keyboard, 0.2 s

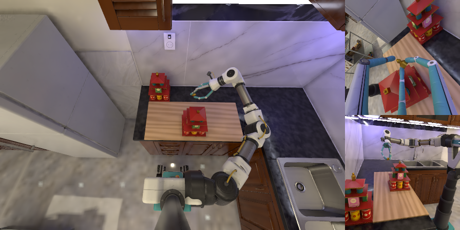R 159 804 588, -72 70 1, 65 67 35, 30, tips 0 -31 200, 14 7 199, -16 7 199. Base. Camera 1130, 0 89 46, 100 0 0

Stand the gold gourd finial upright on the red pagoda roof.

> d9 r12 s31 k5 e3 j13 x15
